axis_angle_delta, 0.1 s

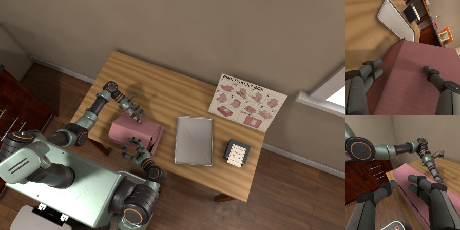R 296 -21 1044, 38 87 -31, 89 -43 -12, 23, tips 0 -21 146, 12 19 146, -12 20 147. L 487 17 914, -23 -84 -50, -65 -26 72, 86, tips 0 52 145, 12 -50 146, -12 -51 147. Base. Camera 91 -341 2208, 35 14 -93, 39 -92 1

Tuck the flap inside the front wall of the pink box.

right position: 0.0 -0.1 -0.4; rotation: 0.05 0.13 0.99 0.5; thumb: 0.0 0.0 0.0; index: 0.0 0.0 0.0; middle: 0.0 0.0 0.0
left position: -0.1 0.1 -0.1; rotation: 0.05 0.02 1.00 0.5; gripper: 8.6; thumb: 0.0 0.0 0.0; index: 0.0 0.0 0.0; middle: 0.0 0.0 0.0
base: 0.0 0.0 0.0
